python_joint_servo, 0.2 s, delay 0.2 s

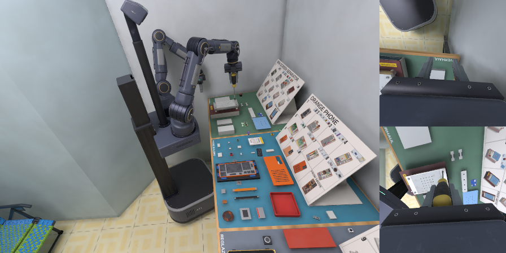R joints -39 41 -20 74 -6 74 146, 509 -34 226, 0 0 -100, 85 -52 0, 29. L joints 2 16 5 121 -29 48 -1, 365 222 122, 0 0 -100, 42 91 0, 44. Torso joints 498. Base. Camera -142 -1081 766, 21 79 -57, 91 -37 -19
right.servo_j([-0.678, 0.719, -0.353, 1.299, -0.101, 1.292, 2.549])
right.gripper.move(0.029)
left.servo_j([0.032, 0.273, 0.090, 2.116, -0.511, 0.842, -0.014])
left.gripper.move(0.044)
torso.move(0.498)
base.move(0.000, 0.000, 0.000)

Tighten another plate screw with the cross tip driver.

right.servo_j([-0.596, 0.700, -0.209, 1.288, -0.191, 1.314, 2.093])
right.gripper.move(0.000)
left.servo_j([0.032, 0.273, 0.090, 2.117, -0.511, 0.841, -0.015])
